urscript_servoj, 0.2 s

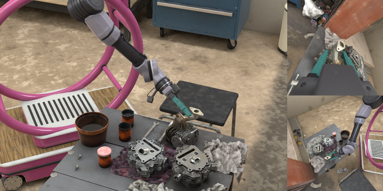R joints 121 107 40 90 -15 -51 -81, 353 -740 115, 36 -79 -50, -52 -61 60, 48. Camera -451 -2122 1232, 34 77 -54, 92 -40 0
servoj([2.1160, 1.8674, 0.6985, 1.5629, -0.2637, -0.8953, -1.4190])
rq_move(102)

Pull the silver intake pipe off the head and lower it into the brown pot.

servoj([2.0764, 1.8858, 0.7067, 1.4878, -0.2784, -0.8611, -1.3988])
